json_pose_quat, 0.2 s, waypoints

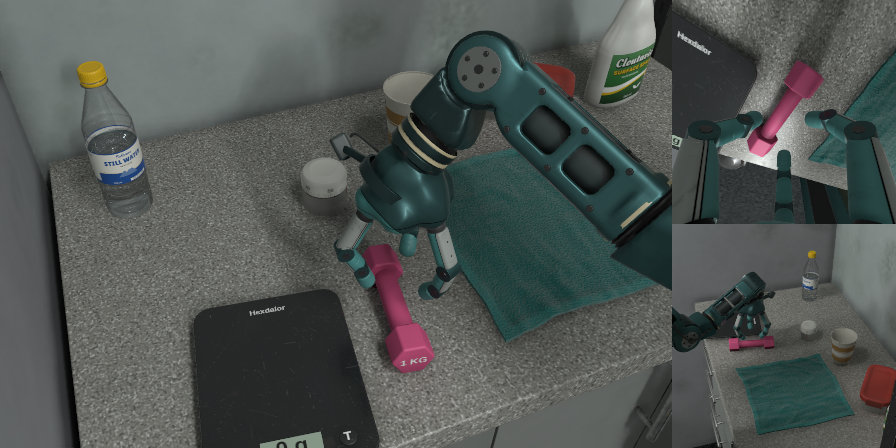R 408 -322 77, 0 0 -100, -99 -14 0, 57, tips 0 -37 152, 32 18 152, -32 18 152. Camera 521 171 608, -6 -73 -68, -99 10 -2
{"arm": {"position": [0.408, -0.322, 0.077], "rotation": [0.002, 0.755, -0.656, 0.000], "gripper": 0.057, "thumb": [0.000, -0.037, 0.152], "index": [0.032, 0.018, 0.152], "middle": [-0.032, 0.018, 0.152]}}

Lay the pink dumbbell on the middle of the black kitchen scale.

{"arm": {"position": [0.405, -0.322, 0.077], "rotation": [0.002, 0.740, -0.672, 0.000], "gripper": 0.058, "thumb": [0.000, -0.038, 0.152], "index": [0.031, 0.018, 0.153], "middle": [-0.031, 0.018, 0.153]}}
